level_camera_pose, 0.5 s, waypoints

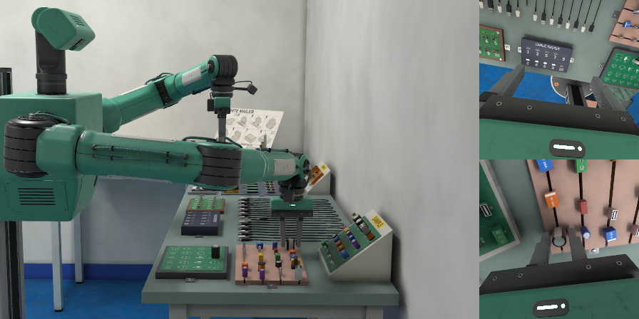R 141 468 1631, 0 100 -1, -100 0 -1, 30. L -51 211 1867, 0 100 0, 2 0 -100, 110. Camera 503, 0 15 99, 100 -1 0
R535617658500600499400500499030 L487553717500600500502500400110

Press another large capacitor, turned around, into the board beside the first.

R535617658500600500400500499000
